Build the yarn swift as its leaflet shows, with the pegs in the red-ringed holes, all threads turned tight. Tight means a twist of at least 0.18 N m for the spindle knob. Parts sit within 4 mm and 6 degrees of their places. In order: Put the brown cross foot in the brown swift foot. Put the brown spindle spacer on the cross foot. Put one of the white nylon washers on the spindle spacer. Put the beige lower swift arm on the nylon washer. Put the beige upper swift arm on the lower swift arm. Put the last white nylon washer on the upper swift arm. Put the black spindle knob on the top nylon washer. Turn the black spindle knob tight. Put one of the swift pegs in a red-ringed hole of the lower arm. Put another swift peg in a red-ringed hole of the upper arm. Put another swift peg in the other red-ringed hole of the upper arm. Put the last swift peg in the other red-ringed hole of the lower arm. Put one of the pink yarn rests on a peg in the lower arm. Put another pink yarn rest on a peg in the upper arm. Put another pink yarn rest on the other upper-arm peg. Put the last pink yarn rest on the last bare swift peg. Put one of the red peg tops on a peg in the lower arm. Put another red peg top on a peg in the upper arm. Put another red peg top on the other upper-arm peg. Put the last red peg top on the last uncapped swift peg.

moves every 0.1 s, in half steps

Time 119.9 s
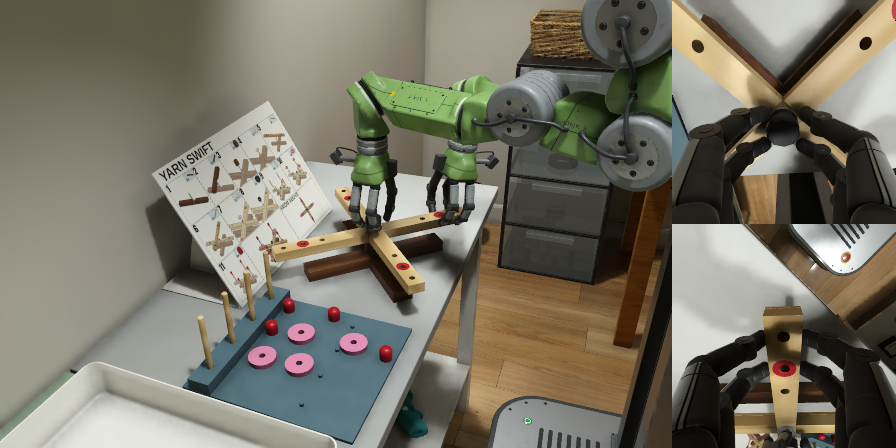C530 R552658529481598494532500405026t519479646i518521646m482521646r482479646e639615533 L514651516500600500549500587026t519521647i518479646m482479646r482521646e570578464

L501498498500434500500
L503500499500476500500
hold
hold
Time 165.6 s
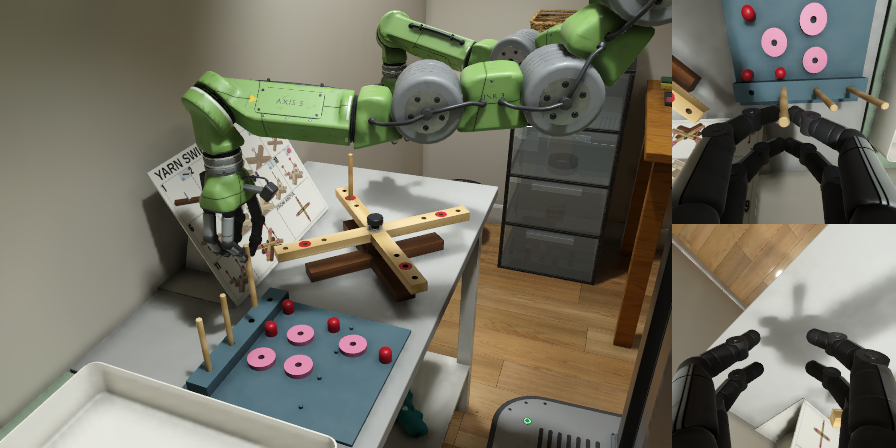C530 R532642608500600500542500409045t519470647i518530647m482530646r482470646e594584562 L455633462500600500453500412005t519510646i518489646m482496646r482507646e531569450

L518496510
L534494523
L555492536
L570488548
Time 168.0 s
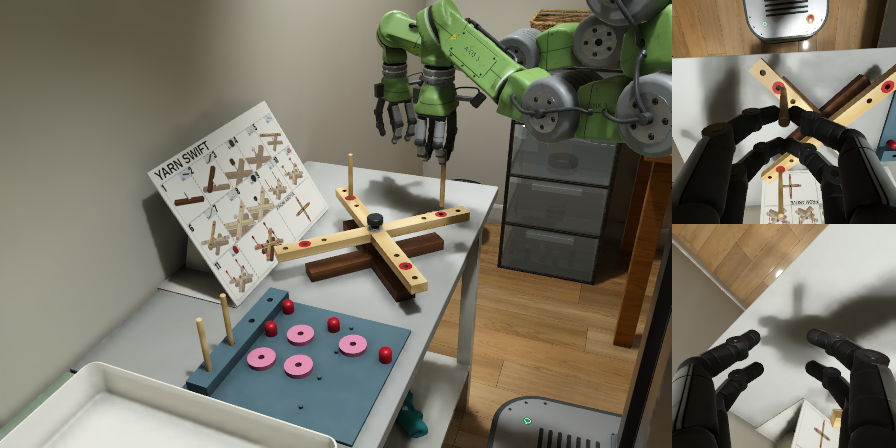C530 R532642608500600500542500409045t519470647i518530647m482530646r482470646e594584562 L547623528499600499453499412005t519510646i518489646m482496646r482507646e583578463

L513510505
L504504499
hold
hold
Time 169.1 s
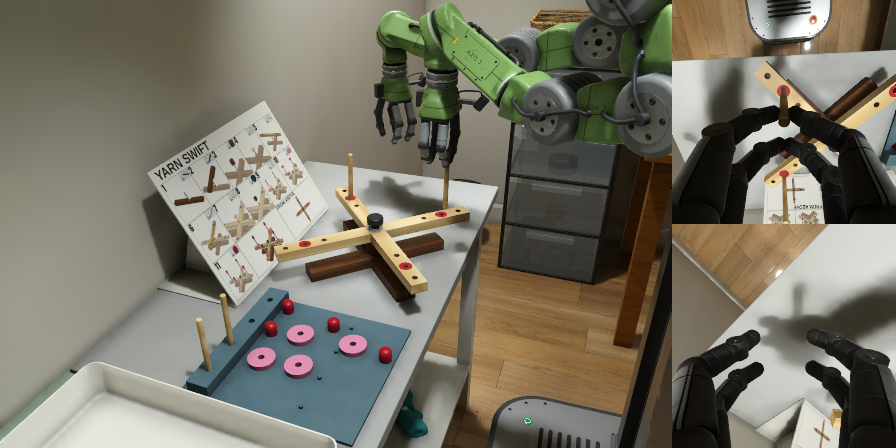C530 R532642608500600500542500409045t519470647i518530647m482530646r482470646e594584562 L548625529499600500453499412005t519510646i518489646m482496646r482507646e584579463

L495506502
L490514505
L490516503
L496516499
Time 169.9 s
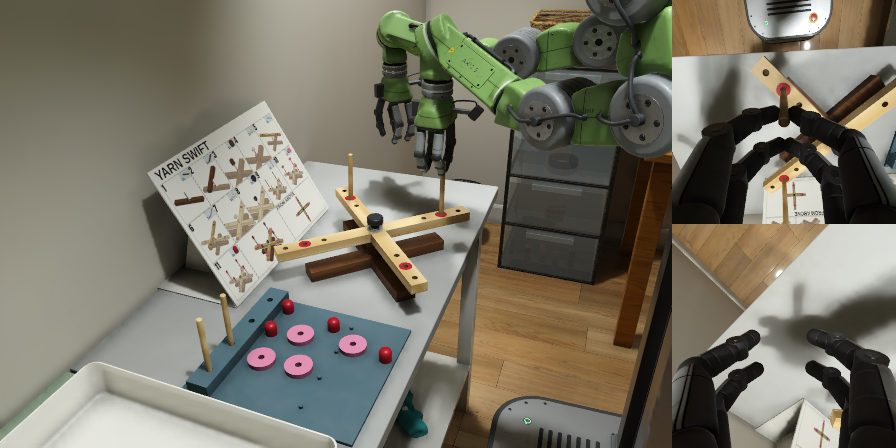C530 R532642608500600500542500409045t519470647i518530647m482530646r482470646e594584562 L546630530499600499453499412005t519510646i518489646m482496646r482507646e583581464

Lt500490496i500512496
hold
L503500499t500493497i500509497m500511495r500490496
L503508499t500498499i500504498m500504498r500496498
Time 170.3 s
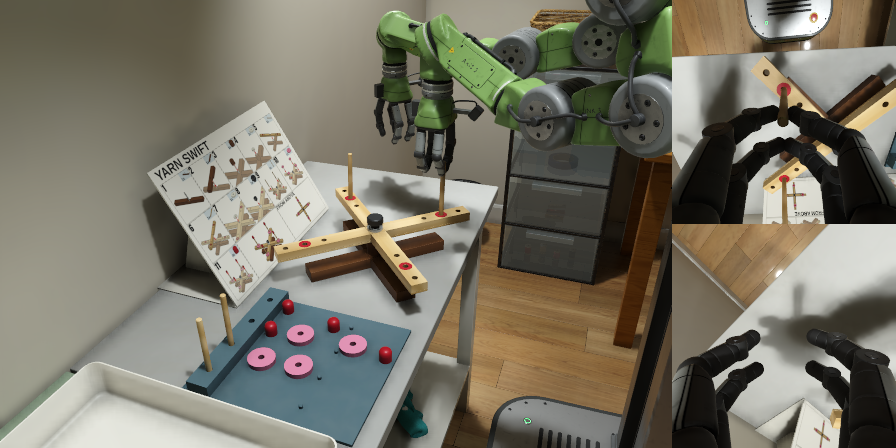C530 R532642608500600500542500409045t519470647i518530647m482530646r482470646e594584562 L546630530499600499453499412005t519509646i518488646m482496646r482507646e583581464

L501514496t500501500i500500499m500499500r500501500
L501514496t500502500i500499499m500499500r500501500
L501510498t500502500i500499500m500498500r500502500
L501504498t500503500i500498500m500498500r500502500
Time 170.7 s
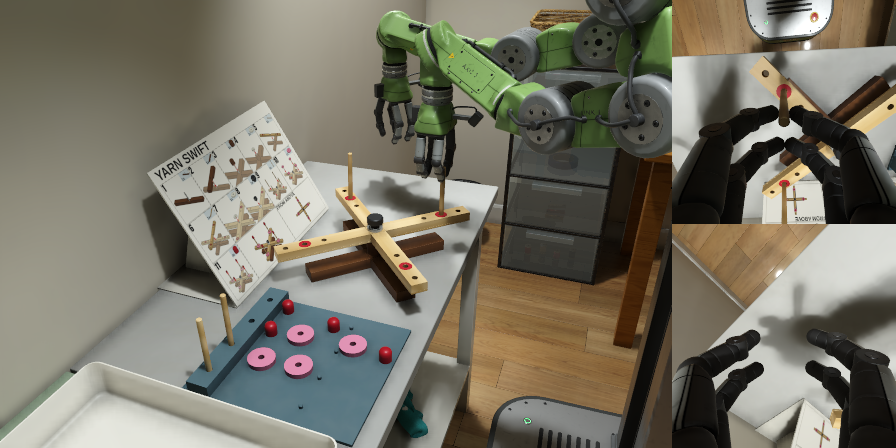C530 R532642608500600500542500409045t519470647i518530647m482530646r482470646e594584562 L546633530500600499453499412009t519512646i518487646m482493646r482509646e583582464

L501496496t500506500i500495500m500493500r500507500
L501480496t500506500i500493500m500488500r500509500
L501464496i500495500r500508500
L498458495
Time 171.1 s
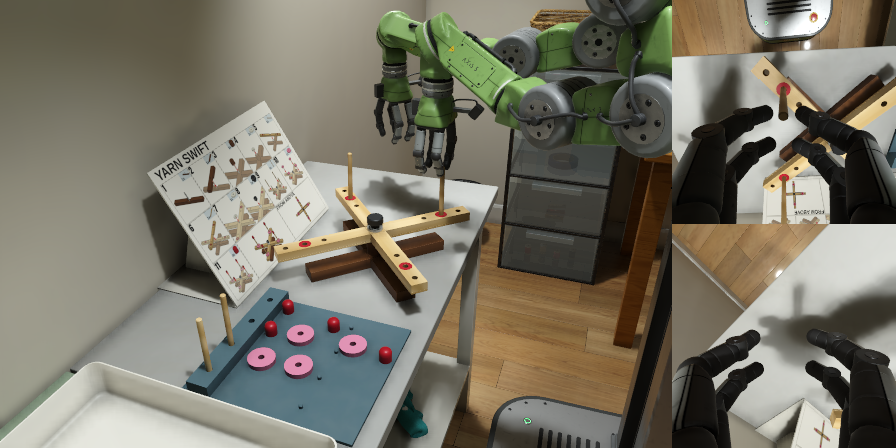C530 R532642608500600500542500409045t519470647i518530647m482530646r482470646e594584562 L546628530499600499453499412021t519518646i518481646m482483646r482517646e583580464

L491460490
L478474478500498500500
L469490468500494500500
L464500464500490500500
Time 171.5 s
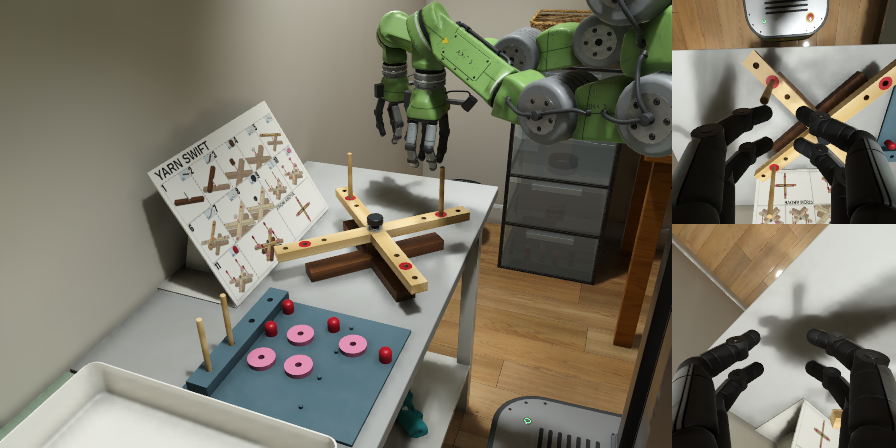C530 R532642608500600500542500409045t519470647i518530647m482530646r482470646e594584562 L542624526499600499455499411022t519519646i518481646m482481646r482518646e582578462

L459502460500486500500
L446502449500480500500
L435504439500472500500
L425506431499468502500
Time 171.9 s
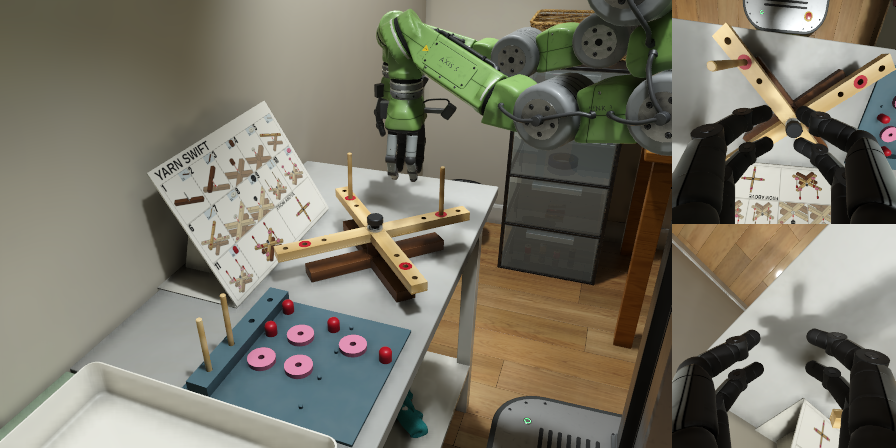C530 R532642608500600500542500409045t519470647i518530647m482530646r482470646e594584562 L528625515500600500471500404022t519519646i518481646m482481646r482518646e580578459

L418508427499466502500
L416508424499466502500
L417508422499466502500
L418508425499464502500
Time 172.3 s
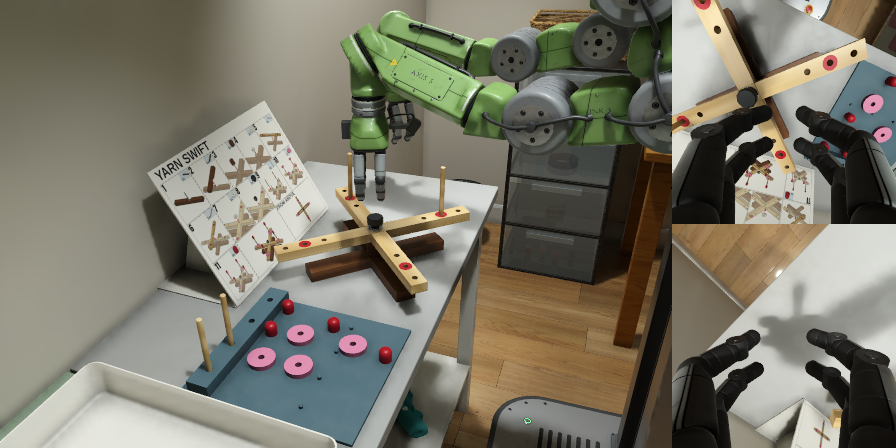C530 R532642608500600500542500409045t519470647i518530647m482530646r482470646e594584562 L512627501500600500493500400022t519519646i518481646m482481646r482518646e574578456

L416508424499464502500
L416508424499466502500
L416508424499466502500
L418508425499464502500
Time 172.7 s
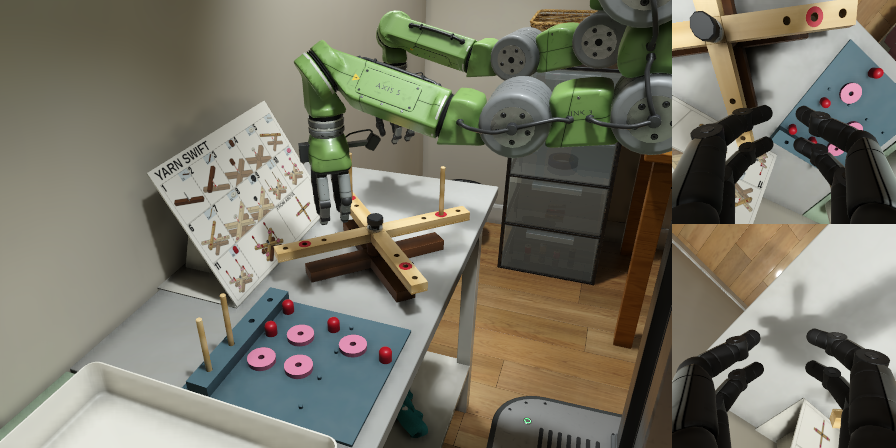C530 R532642608500600500542500409045t519470647i518530647m482530646r482470646e594584562 L494629485500600500519500402022t519519646i518481646m482481646r482518646e564578455

L416508424499464502500
L416508426499466502500
L416508426499466502500
L418508427499466502500
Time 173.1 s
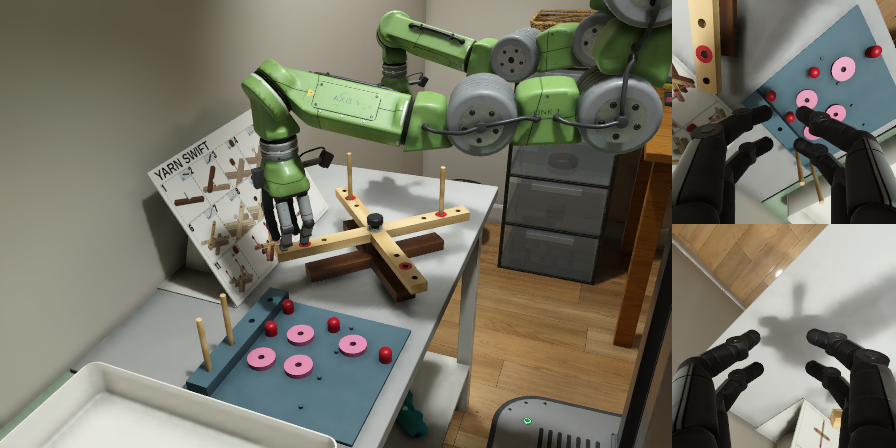C530 R532642608500600500542500409045t519470647i518530647m482530646r482470646e594584562 L474631467501600500546499411022t519519646i518481646m482481646r482518646e551575452

L418508427499466502500
L416508426501464504500
L418508427501466504500
L425506431499472502500
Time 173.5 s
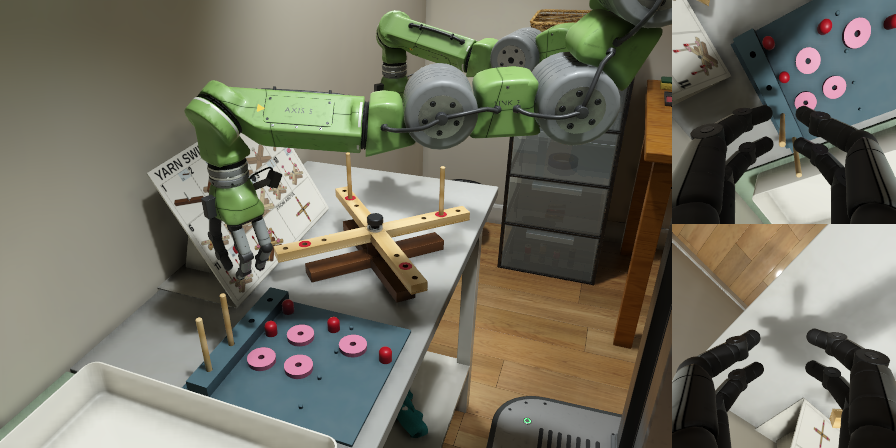C530 R532642608500600500542500409045t519470647i518530647m482530646r482470646e594584562 L456634451501600500567500425022t519519646i518481646m482481646r482518646e535569446

L434504441499478502500
L451502457499486504500
L469500474
L486498491
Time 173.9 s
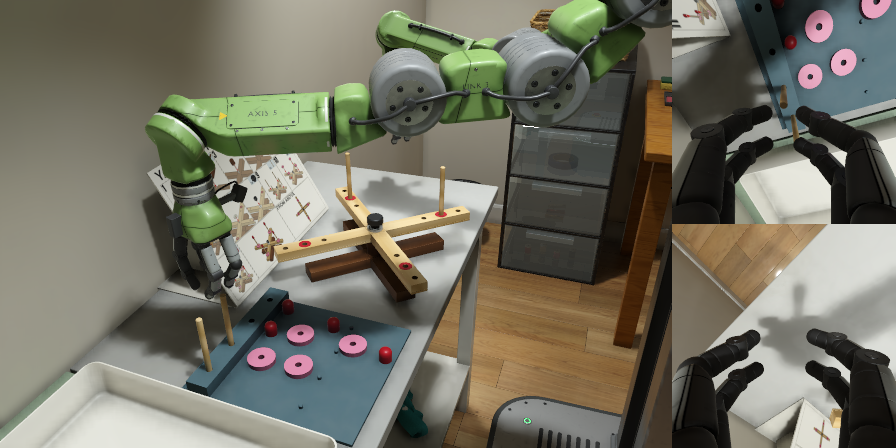C530 R532642608500600500542500409045t519470647i518530647m482530646r482470646e594584561 L447635443501600500573500432022t519519646i518481646m482481646r482518646e524562442

L498496499499500502500
hold
hold
hold
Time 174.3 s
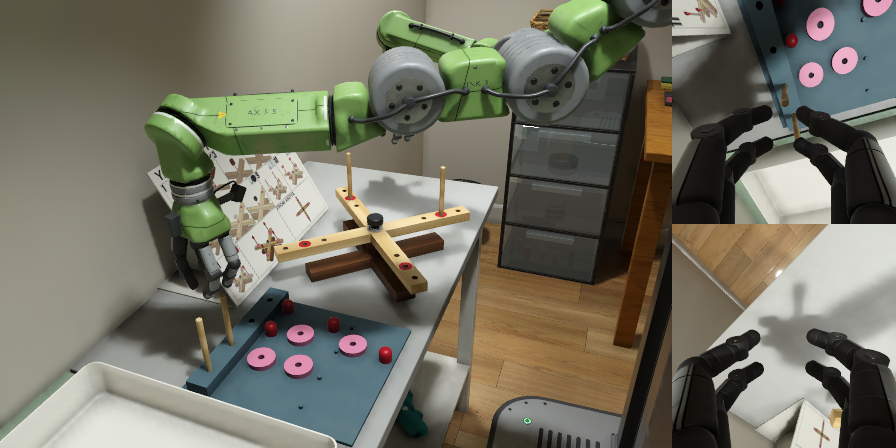C530 R532642608500600500542500409045t519470647i518530647m482530646r482470646e594584561 L446635443500600500573500432022t519519646i518481646m482481646r482518646e523562442

hold
L504498501
Re497496503 L506498502e499510502
hold
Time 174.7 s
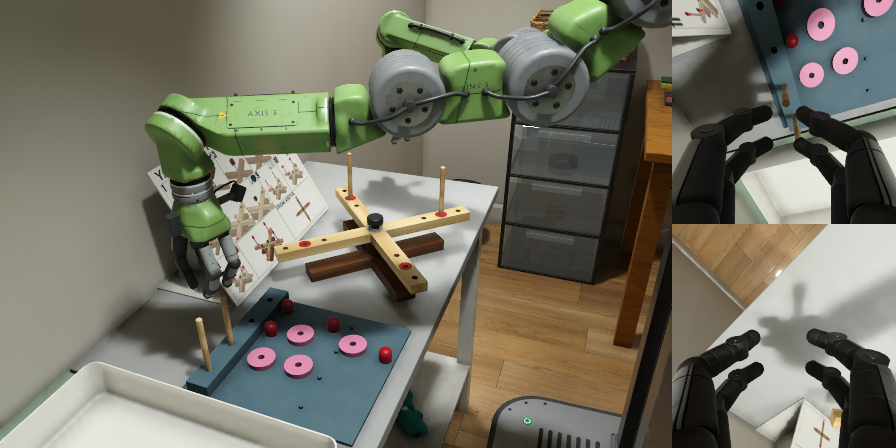C530 R532642608500600500542500409045t519470647i518530647m482530646r482470646e594584561 L446635443500600500573500432022t519519646i518481646m482481646r482518646e523563442

hold
hold
hold
hold
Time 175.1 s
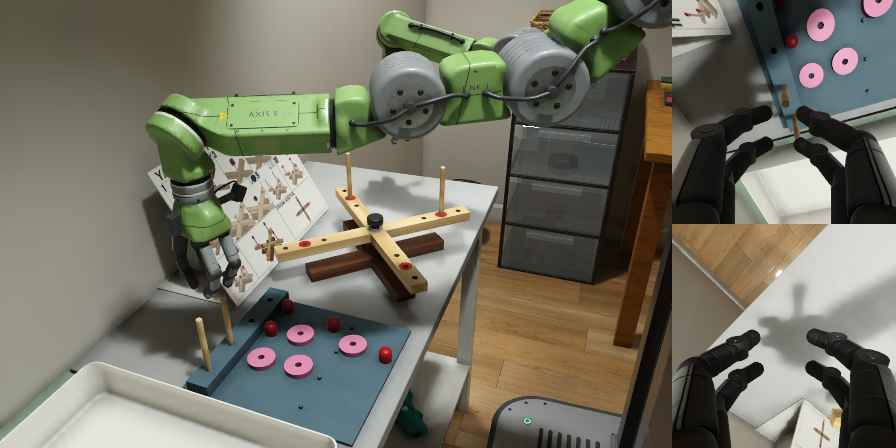C530 R532642608500600500542500409045t519470647i518530647m482530646r482470646e594583561 L446635443500600500573500432022t519519646i518481646m482481646r482518646e523563442

hold
hold
hold
hold
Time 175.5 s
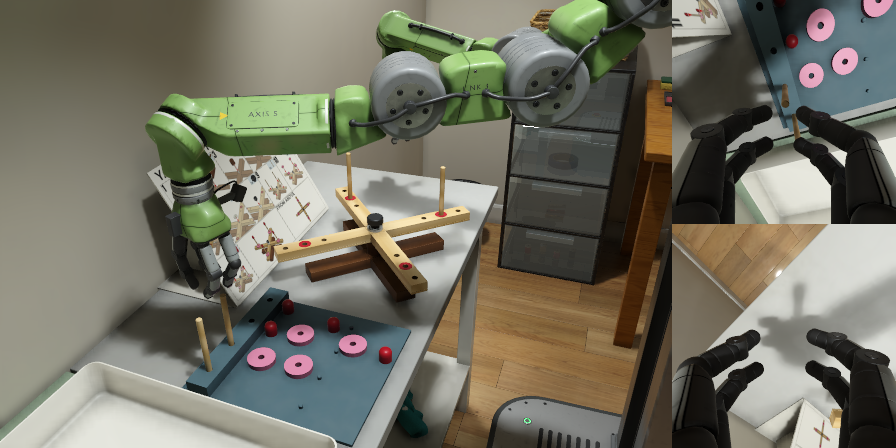C530 R532642608500600500542500409045t519470647i518530647m482530646r482470646e594583561 L446635443500600500573500432022t519519646i518481646m482481646r482518646e523563442

hold
L503514499
L503530497
L505538498
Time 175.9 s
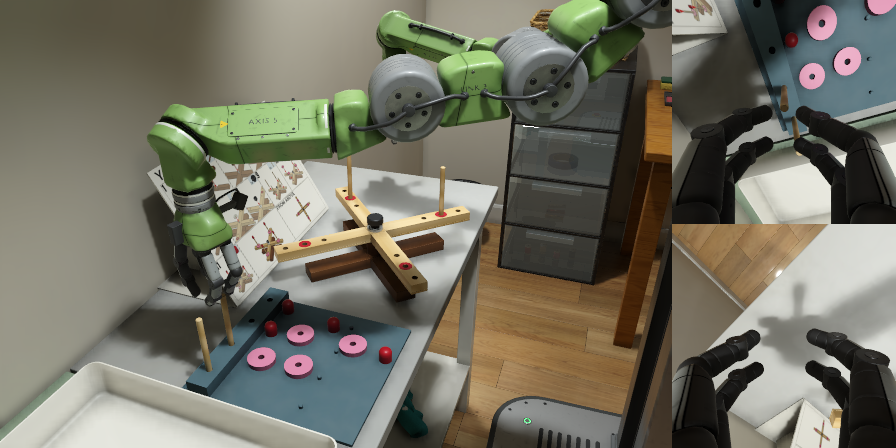C530 R532642608500600500542500409045t519470647i518530647m482530646r482470646e594583561 L446639443500600500573500432022t519519646i518481646m482481646r482518646e523564442

L503538499
L503538499
L504530499
L504516499
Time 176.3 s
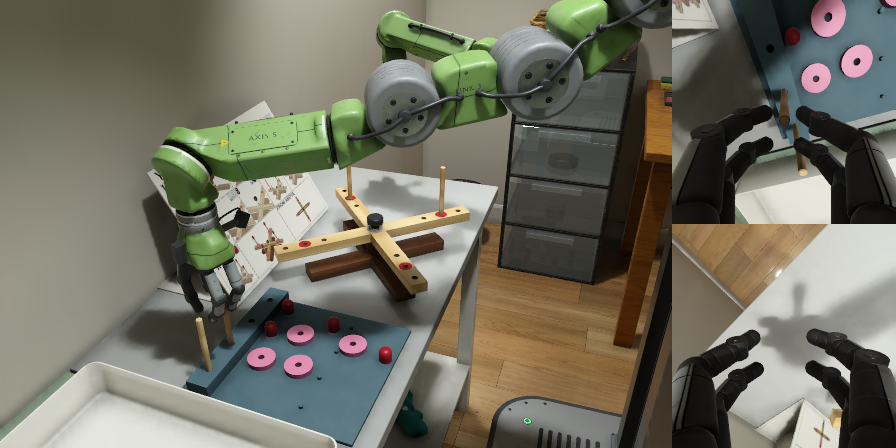C530 R532642608500600500542500409045t519470647i518530647m482530646r482470646e594583561 L446646443500600500573500431022t519519646i518481646m482481646r482518646e522566442

hold
hold
hold
hold
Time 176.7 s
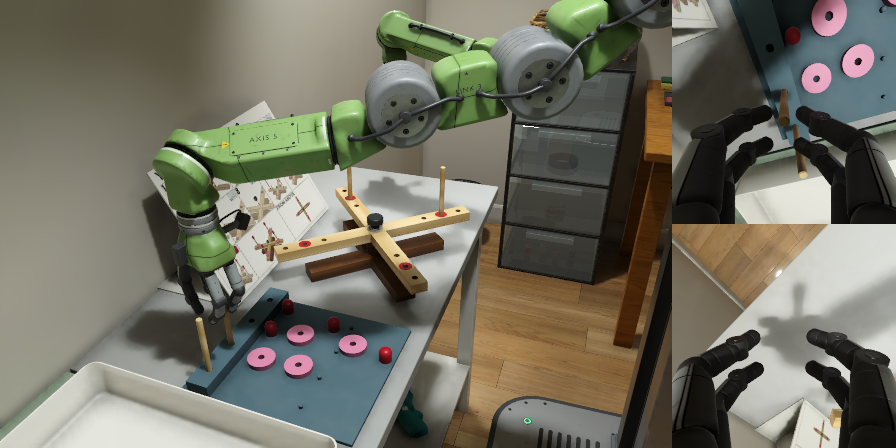C530 R532642608500600500542500409045t519470647i518530647m482530646r482470646e594583561 L446647443500600500573500432022t519519646i518481646m482481646r482518646e522566442

hold
hold
hold
hold
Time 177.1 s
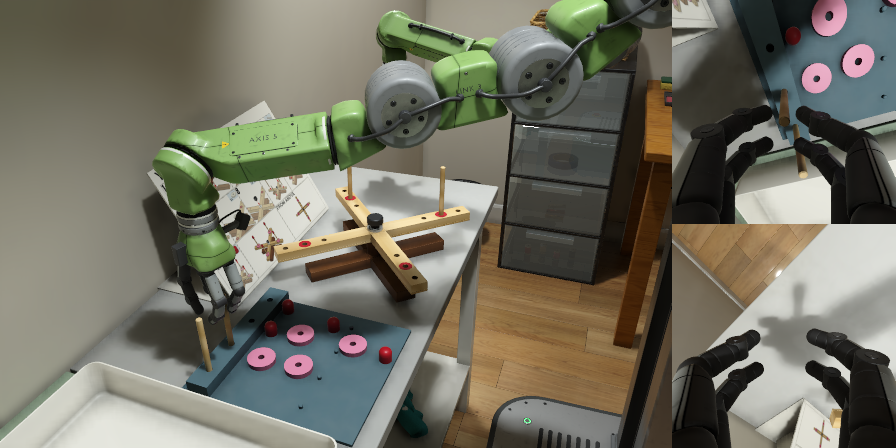C530 R532642608500600500542500409045t519470647i518530647m482530646r482470646e594583561 L446647443500600500573500432022t519519646i518481646m482481646r482518646e522566442

Lt500496500i500504500m500505500r500496500
L504498499
Lr500496500
Lt500496500i500504500m500505500r500495500
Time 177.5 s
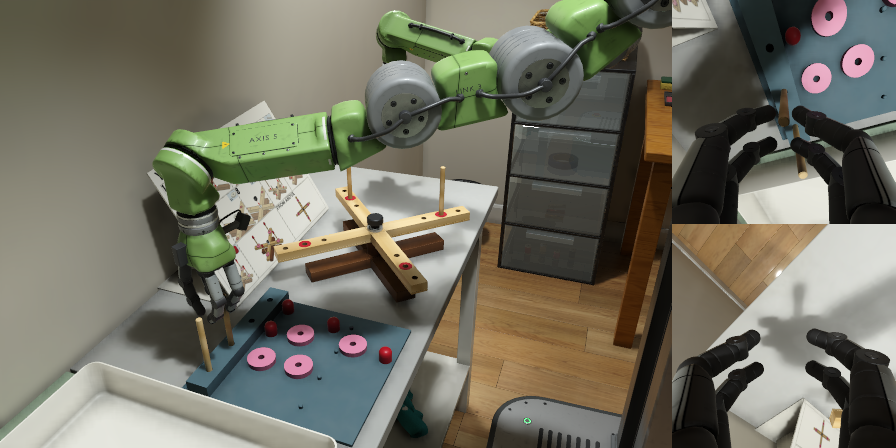C530 R532642608500600500542500409045t519470647i518530647m482530646r482470646e594583561 L446647443500600500573500432014t519515646i518484646m482486646r482515646e522566442

Lt500496500m500505500
Li500504500m500505500r500495500
L504498499t500496500i500504500m500505500r500495500
Lt500496500m500505500r500495500
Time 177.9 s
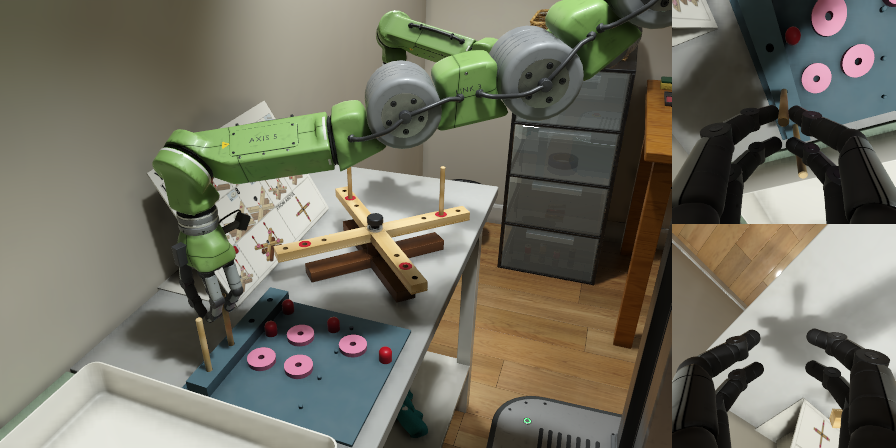C530 R532642608500600500542500409045t519470647i518530647m482530646r482470646e594583561 L446647443500600500573500432008t519511646i518487646m482491647r482510646e522566442

Lt500501500i500499500m500505500r500495500
L504496499t500499500i500501500m500501500r500499500
L504486499t500496498i500507497m500506497r500495497
L504472499t500491496i500513495m500511494r500489494
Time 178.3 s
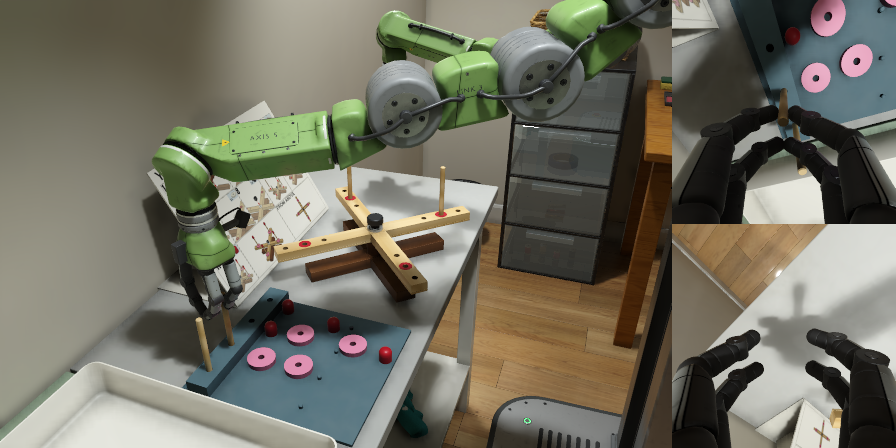C530 R532642608500600500542500409045t519470647i518530647m482530646r482470646e594583561 L446645443500600500573500431006t519510646i518488646m482494646r482507646e522566442

L504458499t500489495i500516493m500514492r500486492
L504448501m500513493r500487494
L509450505i500514494
L512456508
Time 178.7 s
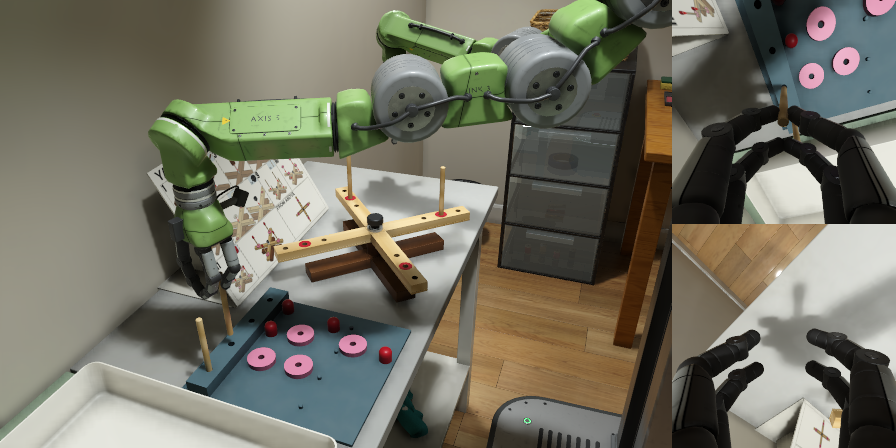C530 R532642608500600500542500409045t519470647i518530647m482530646r482470646e594583561 L447636443500600500573500432005t519509646i518489646m482495645r482506645e524564442

L513470511
L513482511
L510492508
hold
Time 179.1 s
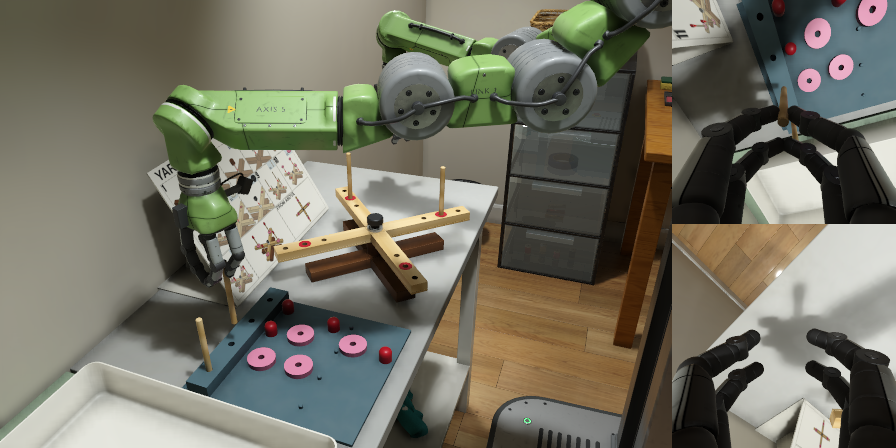C530 R532642608500600500542500409045t519470647i518530647m482530646r482470646e594583561 L448632445500600500573500432005t519509646i518489646m482495645r482506645e526564443

hold
hold
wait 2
L509484512
L516470527
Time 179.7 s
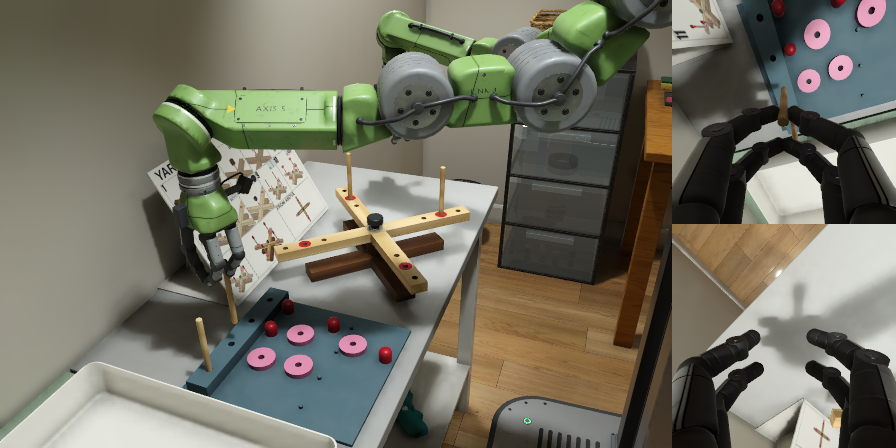C530 R532642608500600500542500409045t519470647i518530647m482530646r482470646e594583561 L449632445500600500573500432005t519509646i518489646m482495645r482506645e526564443

L530468553e521504524
Re497504501 L543474577e530510534
L550482594e534512542
L552488599
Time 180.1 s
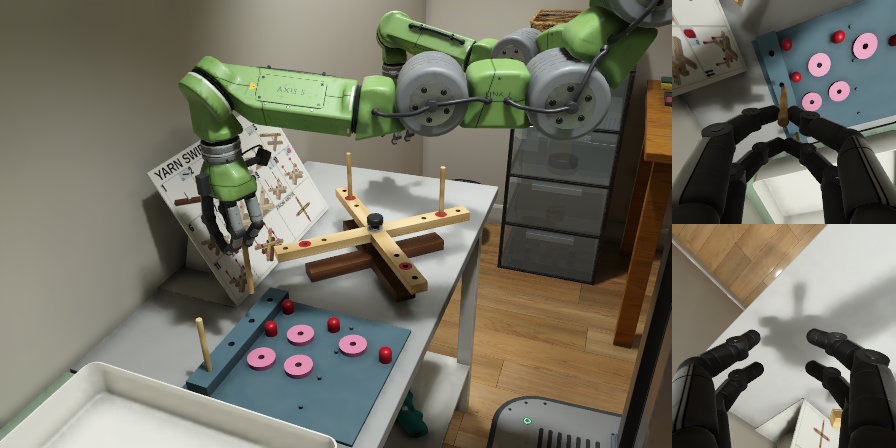C530 R532642608500600500542500409045t519470647i518530647m482530646r482470646e594584561 L456626461499600500573500432005t519509646i518489646m482495645r482506645e534566450

L553494601
L553498601
L553496601
L554496600
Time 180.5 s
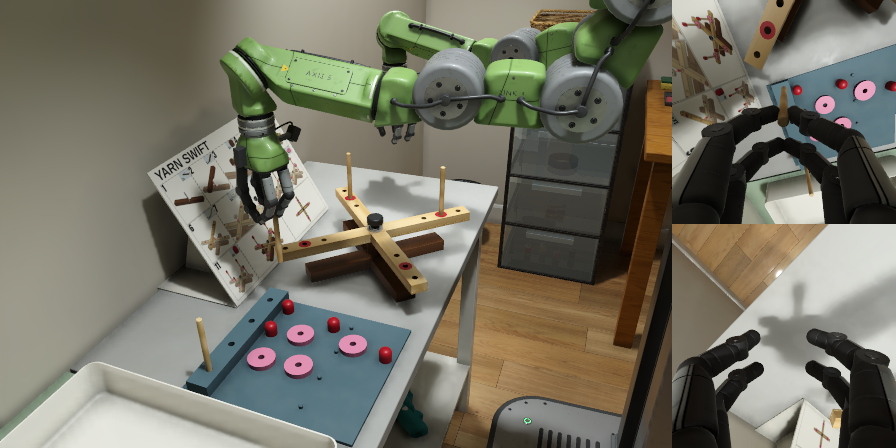C530 R532642608500600500542500409045t519470647i518530647m482530646r482470646e594584562 L467625483499600499573500432005t519509646i518489646m482495645r482506645e541567459

L550496594
L544496581
L530496559
L521498537
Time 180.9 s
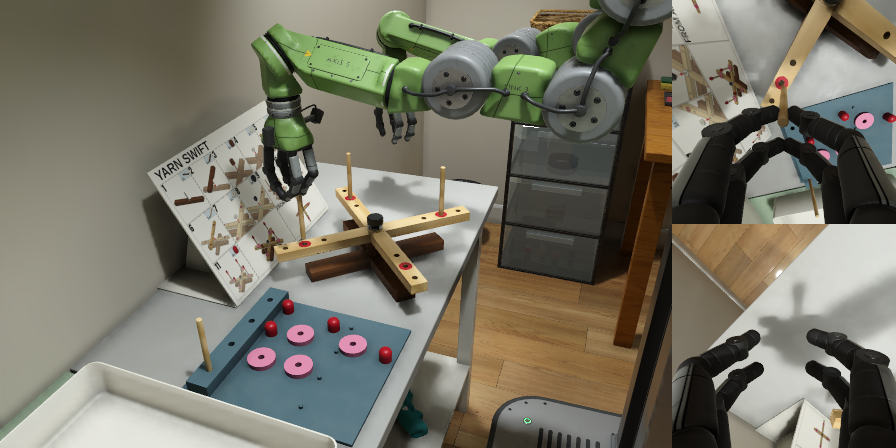C530 R532642608500600500542500409045t519470647i518530647m482530646r482470646e594584561 L476625500500600499573500432005t519509646i518489646m482495645r482506645e546566466

L511498517
hold
hold
hold
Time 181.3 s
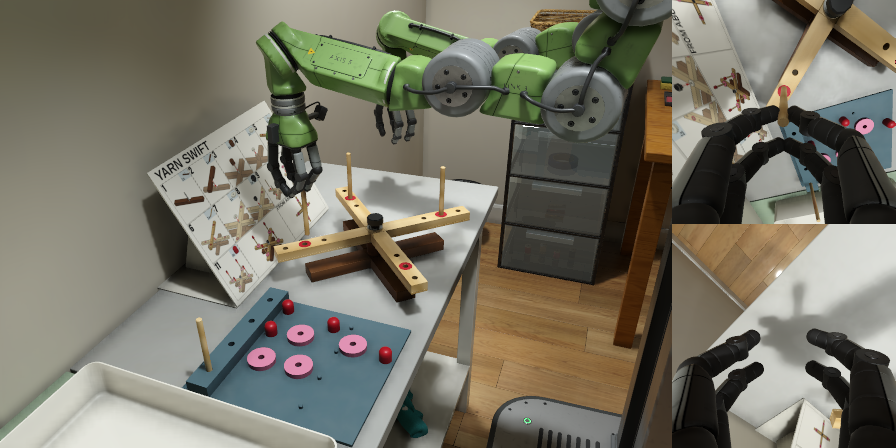C530 R532642608500600500542500409045t519470647i518530647m482530646r482470646e594584562 L477625502500600500573500432005t519509646i518489646m482495645r482506645e546566467

hold
hold
L501500496
L499500496
hold
